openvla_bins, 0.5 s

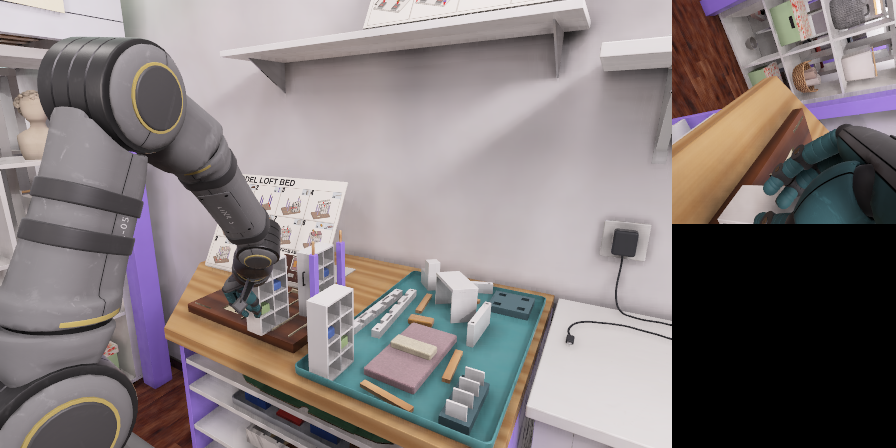R -160 166 776, 26 77 58, -83 -13 55, 13, tips 13 27 105, 20 52 105, 5 52 105. Base. Camera 438, -2 -97 -26

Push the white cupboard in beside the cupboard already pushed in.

156 117 167 128 128 128 39 128 128 128 128 128 128 128 129 128 128 128 128
